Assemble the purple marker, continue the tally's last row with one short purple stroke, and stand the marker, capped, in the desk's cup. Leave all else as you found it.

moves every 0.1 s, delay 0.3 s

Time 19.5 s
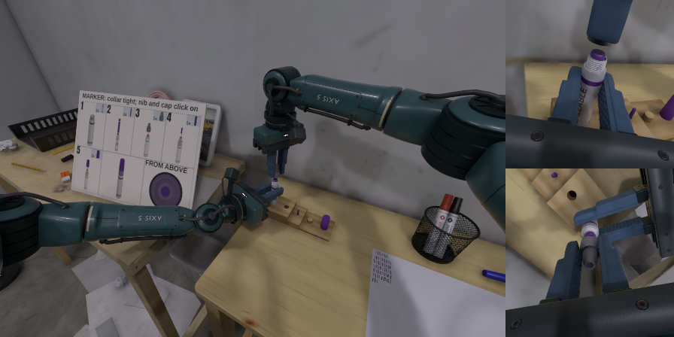C533 R516581362500600499415500447019e568528309 L518591364577510563563499423018e412559300

R500506500500504500500
R500503500500525500500
R500502500500547500500 L500500500
R500502500500556499500
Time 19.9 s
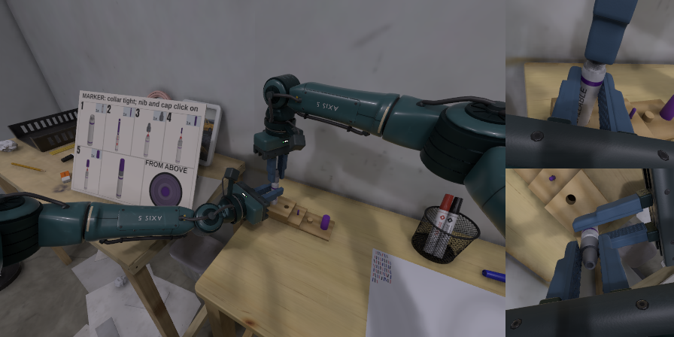C533 R516584362500600499415500447019e569530310 L518591364577510563563499423018e412559300

R500502500500558499500e499494499
R500502500500558500500
R501502500500558500500
R501502500500558499500
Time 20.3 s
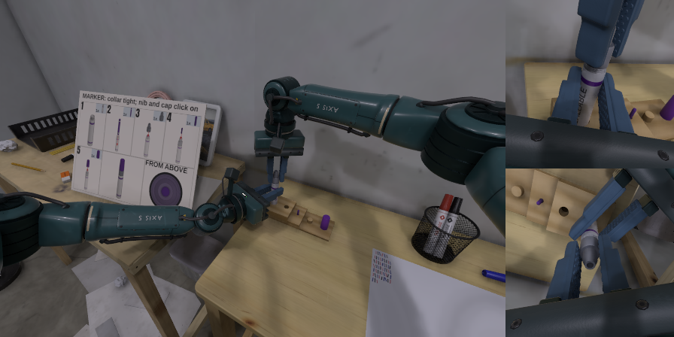C533 R516585362500600499400500504019e569530310 L518591364577510563563499423018e412559300

R500502500500558499500
R500502500500558499500
R501501500500558500500
R501501500500558500500
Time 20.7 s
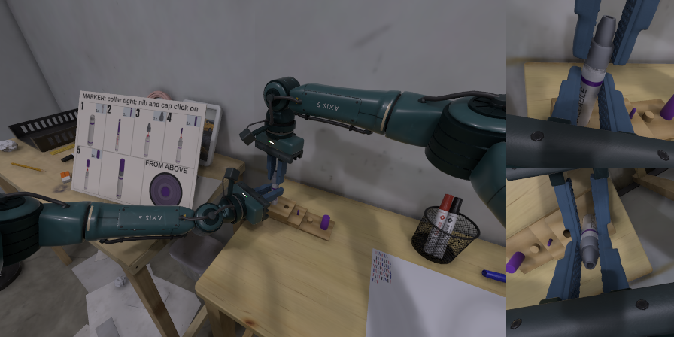C533 R516585362500600500440500580019e569527309 L518591364577510563563500423018e412559300

R501501500499558499500e496493499
R500501500499558499500
R500501500500558499500
R500501500500558500500
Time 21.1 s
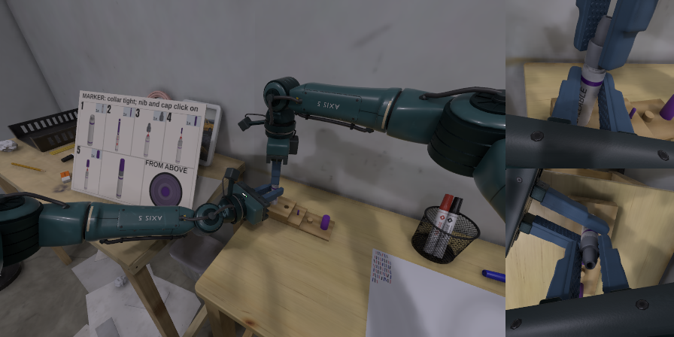C533 R516585362500600500525500597019e569526309 L519591364577510563563500422018e412559300

R500501500500558500500
R500501499500558500500
R500501499500558500500
R500501500499558500500
